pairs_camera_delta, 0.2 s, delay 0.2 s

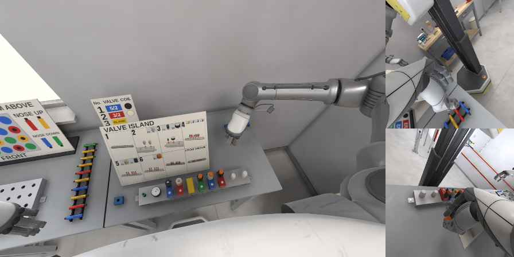R 187 55 720, 0 57 82, -58 67 -47, 9, tips 16 36 134, 26 61 135, 6 63 135, -11 47 60. L -493 288 471, 0 58 81, -98 -15 11, 45, tips 14 -20 134, 26 -81 136, 6 -81 135, -11 -44 71. Base. Head -11 54. Camera 753, 0 -58 -81

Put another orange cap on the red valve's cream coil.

R: position x=-71 y=+53 z=-64 rotation rx=-0.6 ry=-8.3 rz=-11.3 grip=-9 thumb thumb_x=+0 thumb_y=+12 thumb_z=-3 index index_x=-1 index_y=-5 index_z=-2 middle middle_x=+0 middle_y=-7 middle_z=-3 ring ring_x=+0 ring_y=-1 ring_z=+0 | L: position x=+0 y=+0 z=+0 thumb thumb_x=+0 thumb_y=+1 thumb_z=+0 index index_x=+0 index_y=+0 index_z=+0 middle middle_x=+0 middle_y=-1 middle_z=+0 ring ring_x=+0 ring_y=+0 ring_z=+0 | base forward=+0 left=+0 turn_left=+0.0 | head pan=+0.1 tilt=+0.0
